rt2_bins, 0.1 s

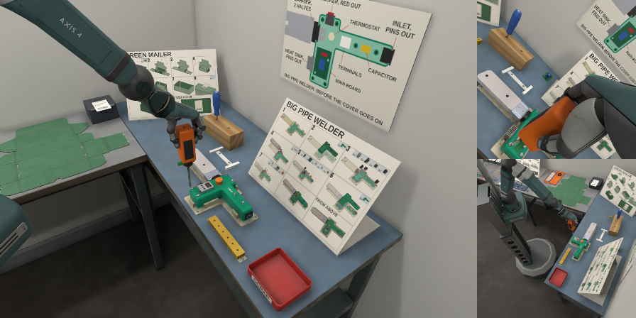R 482 -295 1042, 2 1 -100, 79 -62 1, 36, tips 15 20 124, 21 73 125, 4 70 125. Base. Camera -181 -584 1520, 78 16 -61, 21 -98 1

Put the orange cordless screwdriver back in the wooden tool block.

0 128 128 131 128 128 128 198 128 128 128 128 128 128 128 128 128 128 128 128
